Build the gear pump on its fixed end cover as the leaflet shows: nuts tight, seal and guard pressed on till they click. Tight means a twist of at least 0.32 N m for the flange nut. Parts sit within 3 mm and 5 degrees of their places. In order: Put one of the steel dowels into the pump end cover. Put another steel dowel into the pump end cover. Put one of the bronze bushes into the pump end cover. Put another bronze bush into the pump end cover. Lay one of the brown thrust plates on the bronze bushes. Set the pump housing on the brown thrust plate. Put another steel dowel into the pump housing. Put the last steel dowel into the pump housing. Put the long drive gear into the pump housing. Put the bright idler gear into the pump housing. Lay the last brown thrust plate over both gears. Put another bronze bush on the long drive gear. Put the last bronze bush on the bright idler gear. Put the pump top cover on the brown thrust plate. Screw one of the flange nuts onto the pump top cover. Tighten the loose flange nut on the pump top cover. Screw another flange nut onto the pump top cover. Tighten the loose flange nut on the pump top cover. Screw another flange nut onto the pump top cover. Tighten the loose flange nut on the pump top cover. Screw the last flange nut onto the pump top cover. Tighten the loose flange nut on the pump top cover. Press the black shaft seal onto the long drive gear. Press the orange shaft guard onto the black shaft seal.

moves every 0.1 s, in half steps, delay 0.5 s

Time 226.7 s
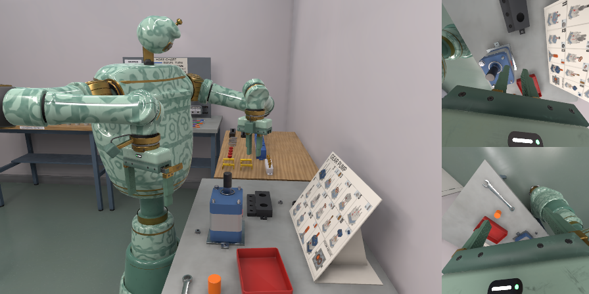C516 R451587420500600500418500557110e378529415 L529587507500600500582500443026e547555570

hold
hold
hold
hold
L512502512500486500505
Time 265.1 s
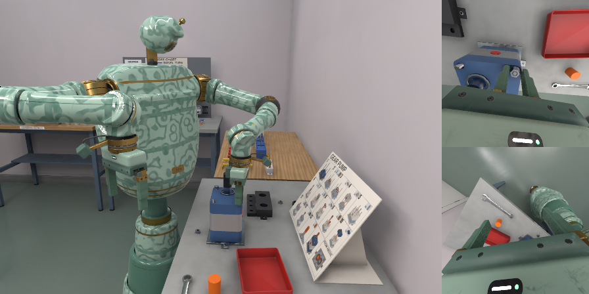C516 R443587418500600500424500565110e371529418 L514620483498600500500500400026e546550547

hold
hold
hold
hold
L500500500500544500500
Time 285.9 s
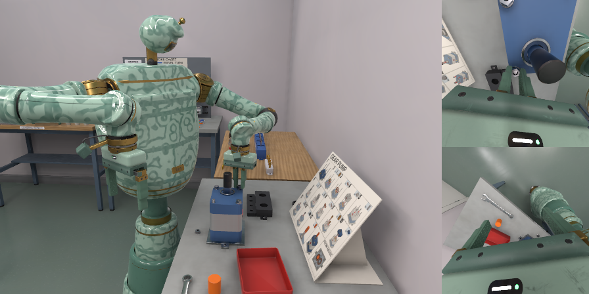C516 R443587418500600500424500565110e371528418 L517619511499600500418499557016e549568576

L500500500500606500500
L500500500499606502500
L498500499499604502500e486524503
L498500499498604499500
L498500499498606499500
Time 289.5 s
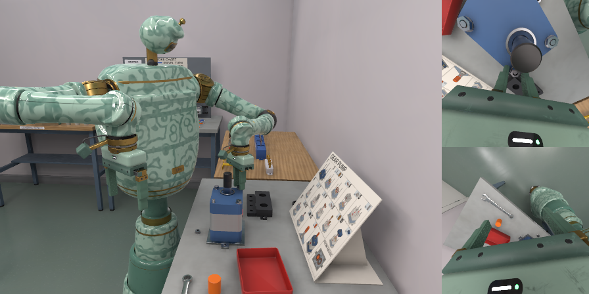C516 R443587418500600500424500565110e371529418 L517619511499600500433500574026e549569576

L500500500500394500500
L500498500500396500500
L500498500500396500500e504490500
L500498500500394500500
L499500502500394500500
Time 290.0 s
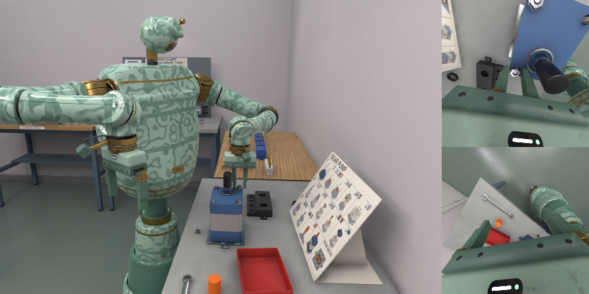C516 R443587418500600500424500565110e371529418 L517619511499600500401499483026e550565575

L500500500498396499500
L500498500498404499500
L500498500499440502500
hold
L499500502500496500500
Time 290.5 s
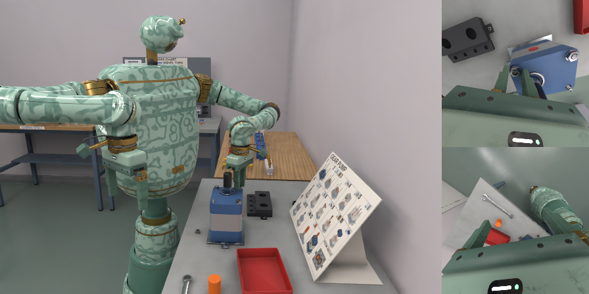C516 R443587418500600500424500565110e371529418 L517619511499600500462500408026e552561574

L499500502500500500474
hold
hold
hold
hold
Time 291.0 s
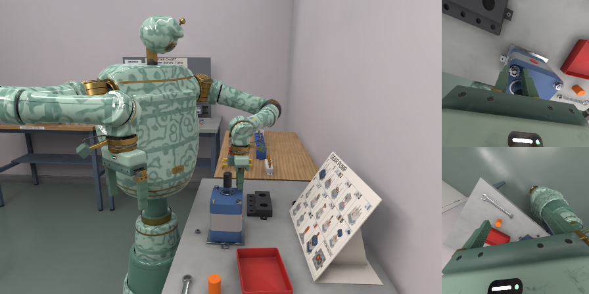C516 R443587418500600500424500565110e371529418 L517619511499600499508500400026e553558574

hold
L499498497498544499500e497514503
L499500497498590499500
L498500499500604500500
L498500499500606500500
L498500499500606500500e495518507
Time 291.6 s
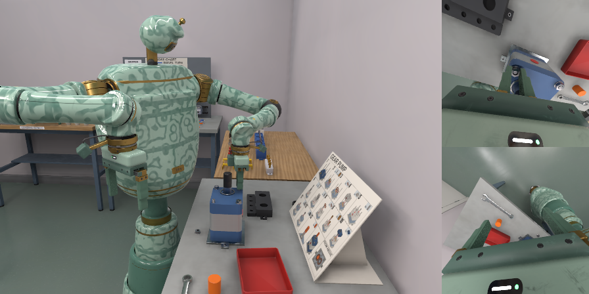C516 R443587418500600500424500565110e371529418 L517619512499600500507500400016e553558574

L498500499500606500500
L498500499500606500500
L498500499500606500500
L498500499500606500500e492520503
L498500499499606502500
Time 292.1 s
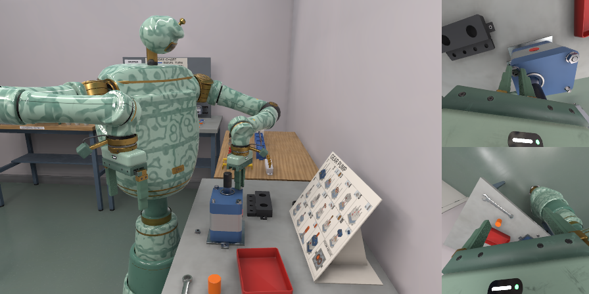C516 R443587418500600500424500565110e371529418 L517619511499600500431499428016e551563575

L500500500499606502500
L500500500500604500500
L500500500500604500500e492520503
L500500500500606500500
L500500500498606499500
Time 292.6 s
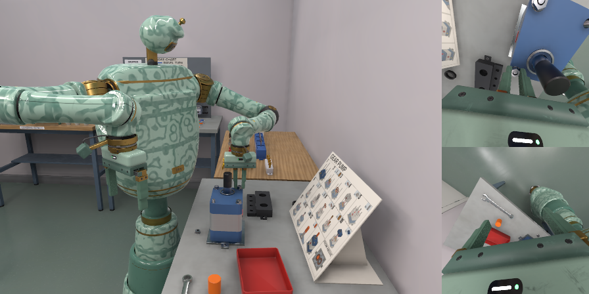C516 R443587418500600500424500565110e371529418 L517619511499600500402499520016e550567576

L500500500500604500500e489520504
L500500500500604500500
L500500500499606502500
L500500500500606500500
L499500497498604499500e487522501
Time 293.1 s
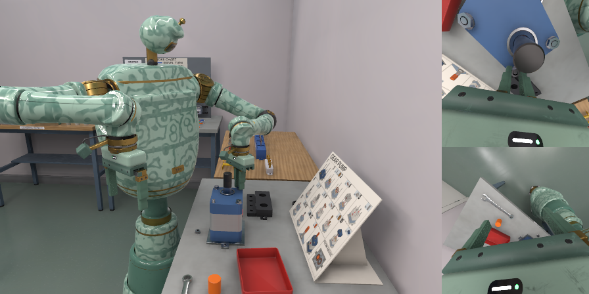C516 R443587418500600500424500565110e371529418 L517619512499600500465500594016e548571576

L499500497497604501500
L499500497497606501500e486524503
L499500497500606500500
L499500497499604502500e485524500
L499500497497604501500
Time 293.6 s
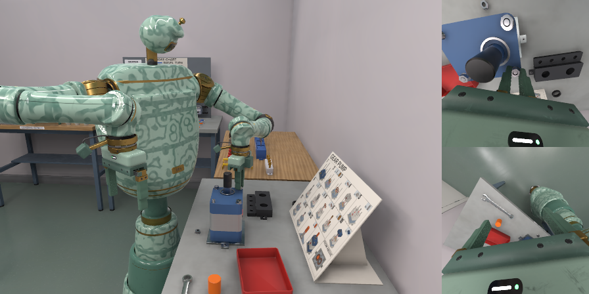C516 R443587418500600500424500565110e371528418 L517619512499600500560500580016e545576576

L497500497497598501510
L497500497499560502500
L498500499500520500500e491510501
hold
hold
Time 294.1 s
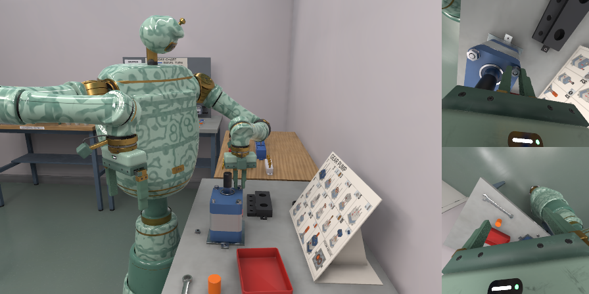C516 R443587418500600500424500565110e371529418 L517619512499600500600501492016e542582577

hold
hold
L500500500500456500500
L501498503500410500500
L501498503500396500500e514480502
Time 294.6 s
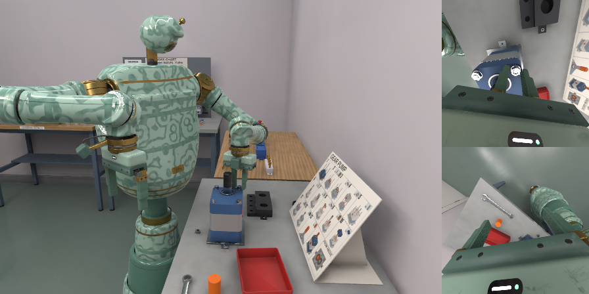C516 R443587418500600500424500565110e371528418 L517619511499600500590500456026e540584576

L500500500500396500500
L500500500500394500500
L499498502500394500500e513482501
L499498502500396500500
L499500502500396500500
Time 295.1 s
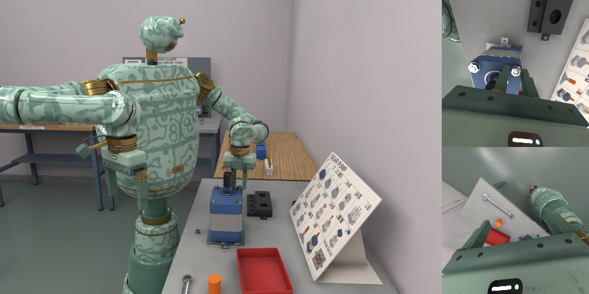C516 R443587418500600500424500565110e371528418 L517619511499600500600501498026e542580577

L500500500500394500500
L500498500500394500500e509486499
L500498500500396500500
L499498502500396500500
L499498502500396500500
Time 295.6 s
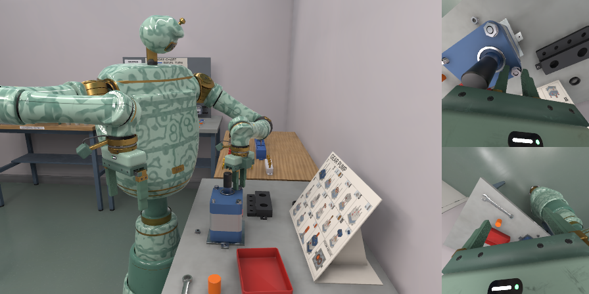C516 R443587418500600500424500565110e371529418 L517619511499600500555501584026e546575577

L500500500500394500500e505488498
L500500500499394502500
L498500499499396502500
L500498500502396501500
L500498500502394501500e506486496
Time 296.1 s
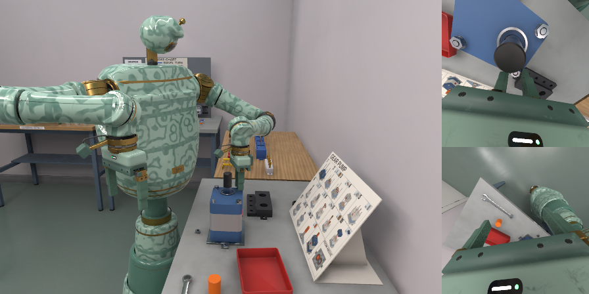C516 R443587418500600500424500565110e371529418 L517619512499600499459500591026e549570576

L500498500500394500500
L499500502500396500500
L499500502500396500500
L500498500500396500500e503490497
L501498498500396500500
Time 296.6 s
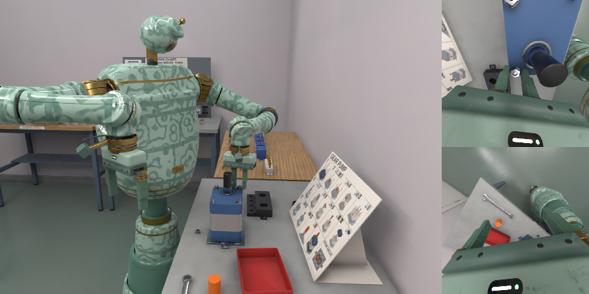C516 R443587418500600500424500565110e371529418 L517619511499600500401499514026e550566575

L500500500500394500500
L500500500498394499500
L500498500498402499500
L499498502499440502500e501498503
L499500502499480502500
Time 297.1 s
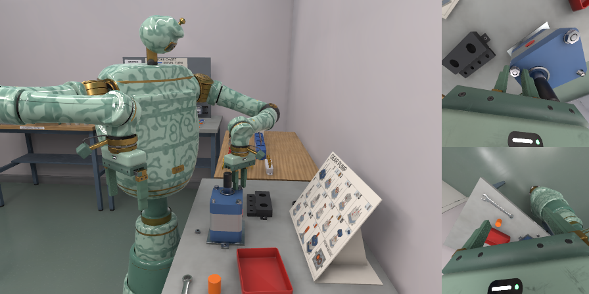C516 R443587418500600500424500565110e371529418 L517619511499600500435499424026e552562574

hold
L500498500500500500474
hold
hold
hold
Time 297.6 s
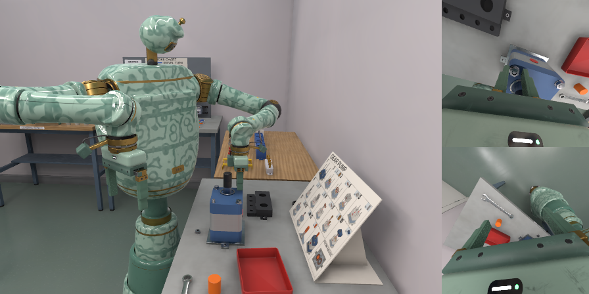C516 R443587418500600500424500565110e371529418 L516619511499600499507499400026e552560574

hold
hold
L501500498500546500500
L501500498498590499500
L499500497498604499500
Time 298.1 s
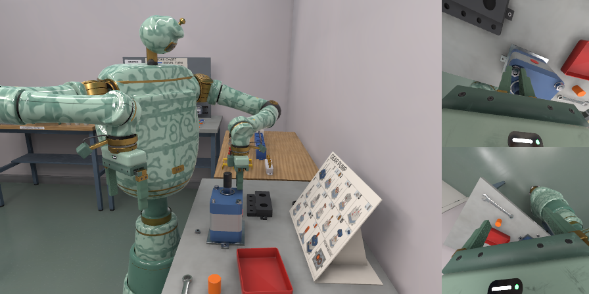C516 R443587418500600500424500565110e371529418 L516619512499600500508500400016e552560574

L499500497498606499500e493518501
L499500497500608500500
L499500497500606500500
L498500499498606499500e494518504
L498500499498606499500
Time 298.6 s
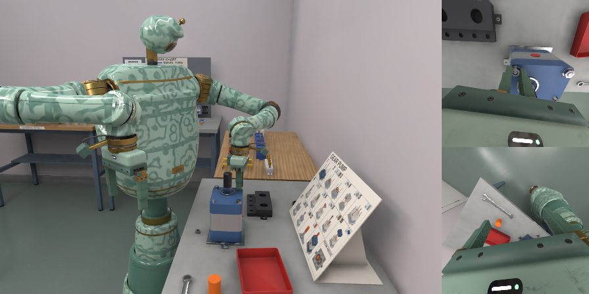C516 R443587418500600500424500565110e371529418 L517619512499600500456499410016e552561575

L498500499500606500500
L498500499500606500500e492518503
L498500499500606500500
L498500499500606500500
L498500499500606500500e492518503
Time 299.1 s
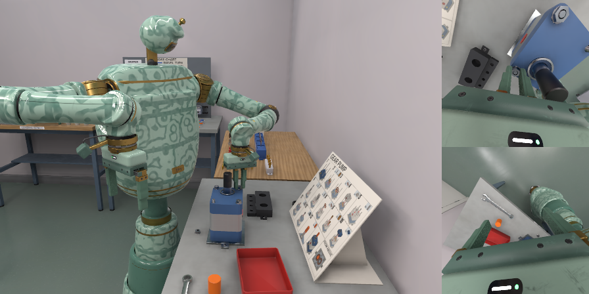C516 R443587418500600500424500565110e371529418 L517619512499600499401499489016e551565575

L498500499500606500500
L498500499500606500500
L498500499499606502500e490520502
L498500499499606502500
L498500499500606500500
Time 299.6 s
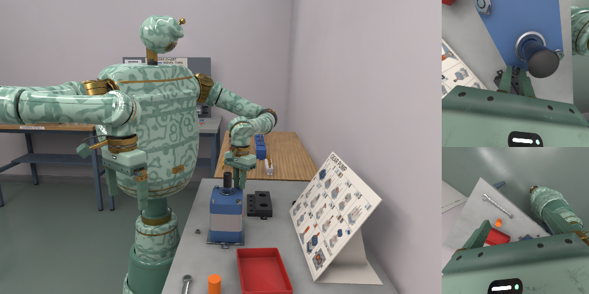C516 R443587418500600500424500565110e371529418 L517619512499600500438500579016e549569576

L498500499500604500500e488522502
L498500499500604500500
L498500499499606502500
L498500499499606502500e486522503
L498500499497606501500
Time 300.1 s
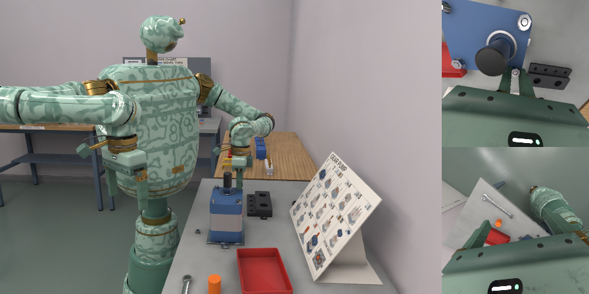C516 R443587418500600500424500565110e371529418 L517619512499600500534500594016e547574576

L499500497497604501500
L497500497499604502500e483524499
L497500497500598500510
L496500498498562499500
L498500499
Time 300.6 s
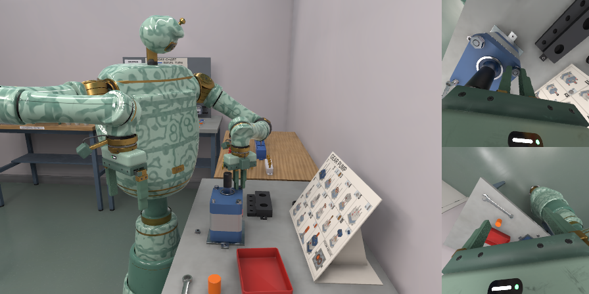C516 R443587418500600500424500565110e371529418 L517619512499600500598501522016e543579577

L500500500499502502500
hold
hold
hold
hold
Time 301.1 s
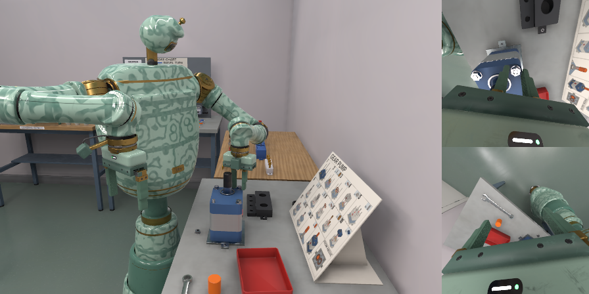C516 R443587418500600500424500565110e371528418 L517619511500600499590500456026e540583577

L499498502500454500500
L499498502500410500500e513484499
L501500503500396500500
L499500502500396500500
L501500498500394500500e512480497
L501500498502394501500
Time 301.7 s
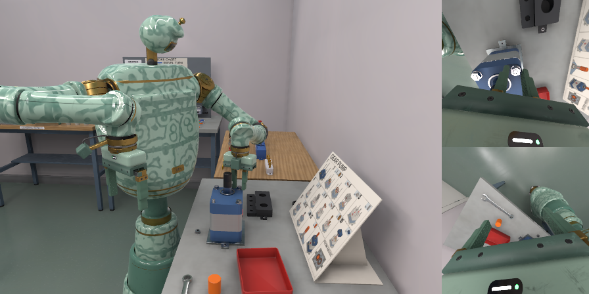C516 R443587418500600500424500565110e371528418 L517619511499600499592501461026e541582577

L500500500502396501500e510482498
L500498500500396500500
L500498500500394500500
L500498500500394500500e509486499
L500498500500396500500
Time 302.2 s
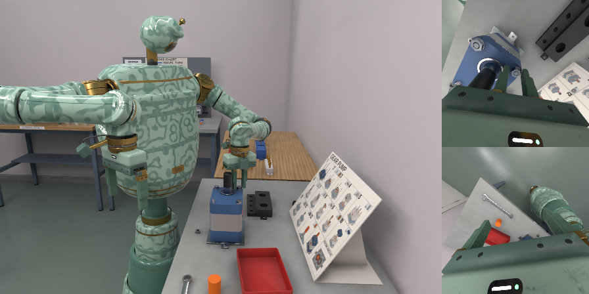C516 R443587418500600500424500565110e371529418 L517620511499600499583501555026e545577577

L499500502500396500500
L499500502500394500500
L500498500500394500500e505488498
L498498499500396500500
L498500499500396500500
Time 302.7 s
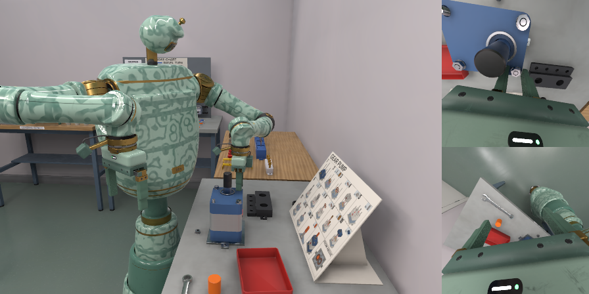C516 R443587418500600500424500565110e371529418 L517619511499600499498500600026e547572576

L499500502500394500500
L500498500499394502500e504488500
L500498500499396502500
L500500500500396500500
L500500500500394500500
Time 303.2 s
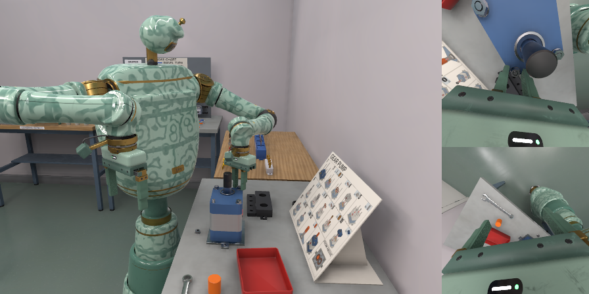C516 R443587418500600500424500565110e371529418 L516619511499600499414500552026e549568575

L500500500499394502500e503490497
L500498500499396502500
L500498500500396500500
L500498500500396500500
L500498500500402500500e503490499
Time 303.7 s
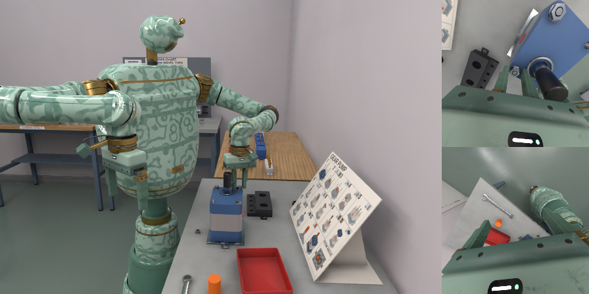C516 R443587418500600500424500565110e371529418 L516619511500600499411499455026e551563575

L500500500500440500500
L500500500500480500500
hold
L499498502500500500474
hold
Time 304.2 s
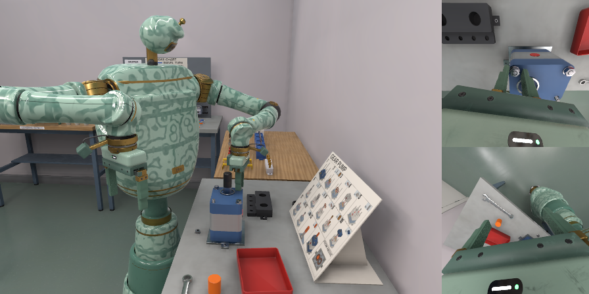C516 R443587418500600500424500565110e371529418 L517619511499600499489499401026e552560574

hold
hold
hold
hold
L499500497500546500500
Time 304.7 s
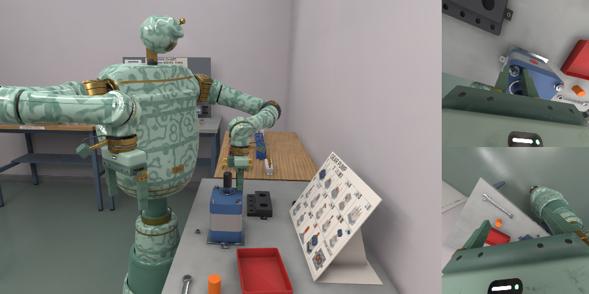C516 R443587418500600500424500565110e371529418 L516619512499600500508500400017e552560574

L499500497500592500500
L499500497500608500500
L499500497500608500500e494520504
L499500497499608502500
L499500497499608502500
L498500499498608499500
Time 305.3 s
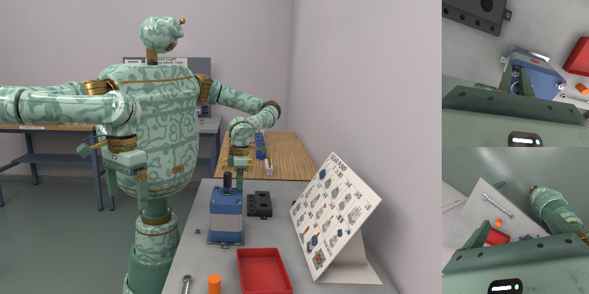C516 R443587418500600500424500565110e371529418 L517619512499600500484500401016e552561574

L498500499498610499500e494518504
L498500499500610500500
L498500499500608500500
L498500499500608500500e490520502
L498500499500608500500
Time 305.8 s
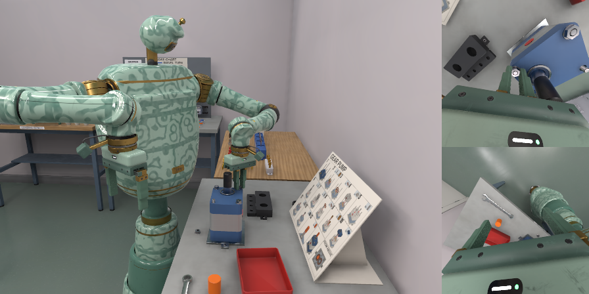C516 R443587418500600500424500565110e371529418 L517619512499600500407499462016e551564575

L498500499500608500500
L498500499500608500500
L498500499500608500500e490520502
L498500499500608500500
L498500499500608500500
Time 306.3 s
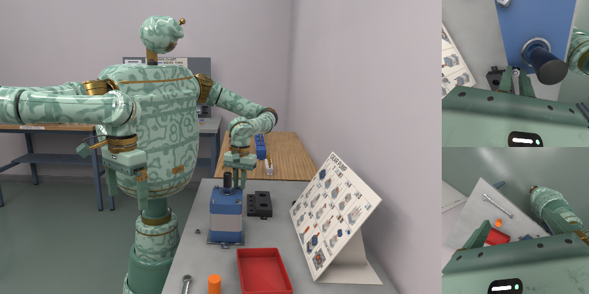C516 R443587418500600500424500565110e371529418 L517620512499600500420500560016e549569576

L498500499500608500500e488520502
L498500499500608500500
L499500497500608500500
L499500497499608502500e487522501
L499500497499606502500
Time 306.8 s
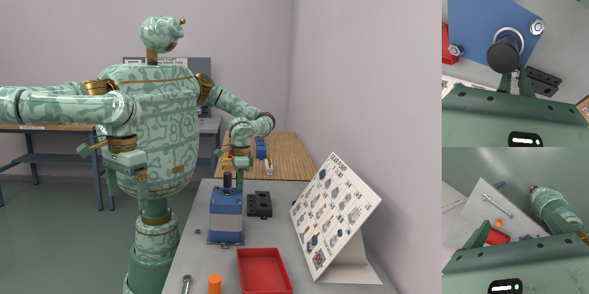C516 R443587418500600500424500565110e371529418 L517620512499600500510500599016e547573576

L499500497498596499500
L497500497497582501500e487520501
L497500497499566502500
L497500497500554500500
L497500497498544499500
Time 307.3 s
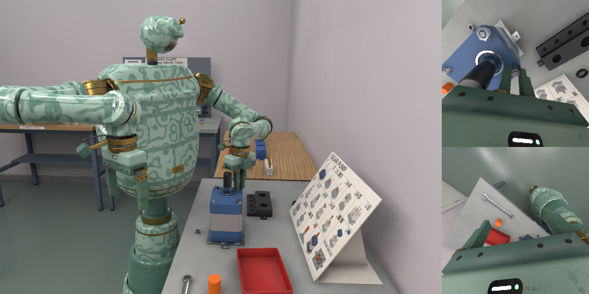C516 R443587418500600500424500565110e371529418 L517620512499600500590501543016e544578577

L497500497497536501500
L498500499499522502500
L498500499500510500500
hold
hold
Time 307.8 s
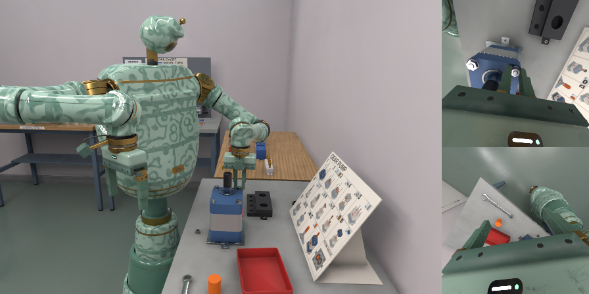C516 R443587418500600500424500565110e371529418 L517620511500600500598500480017e542581577

L498500499500502500510
L498500499500502500509
hold
hold
R504504511501500498460 L499492502
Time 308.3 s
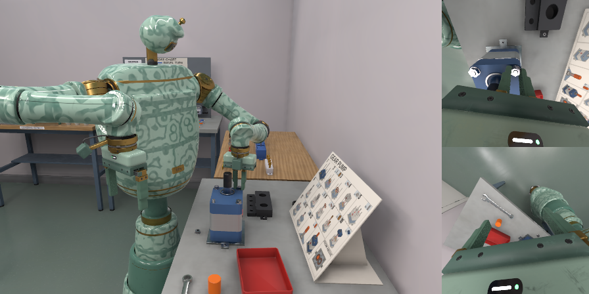C516 R443587418500600500424500565110e371529418 L517620511499600500595500468017e542582577

R509512524503500497460 L499482502e504494500
R518524545507500494460 L502468501
R530538567511500490463 L500452500
R537548581514500488500 L500450500
R539550586516500489500 L500460500
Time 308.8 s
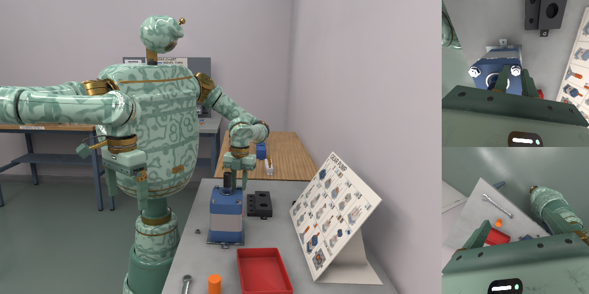C516 R443587418500600500424500565107e371529418 L517620511499600500595501467026e542581576

R540548589516500487500 L500474500
R540548589515500485500
R538548588515500485500
R537548590516498487500e555524489
R540548589516498487500
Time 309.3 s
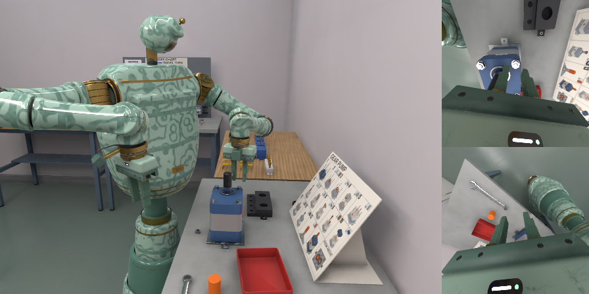C516 R450597434507599509424500565033e378531416 L517609511500600500594500467026e547573574

R540548589514500487500
R538548588515500485500
R538548588517500486500
R538548588516500487500
R539548586514500487500
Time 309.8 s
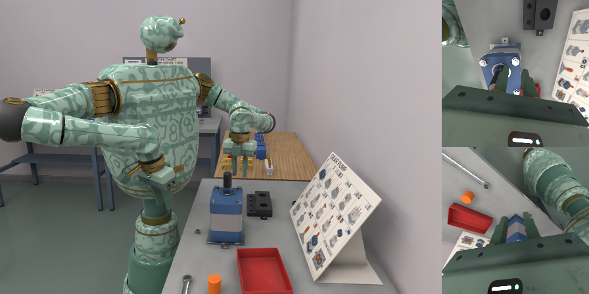C516 R461611458518596522423500564033e393539412 L517607511500600500594500467026e547572573

R536550579514500488500
R531554570511500490500
R524558556508500491500e527562529
R517560538508502492500e515552526
R510554522
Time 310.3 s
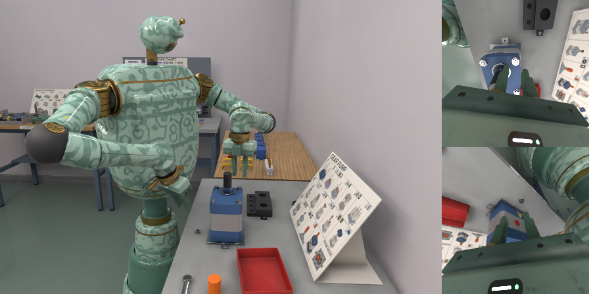C516 R472625482528589535423499564033e409556415 L517607511500600500594500467026e547571573

R504540511502500496500
R502524505
hold
hold
hold
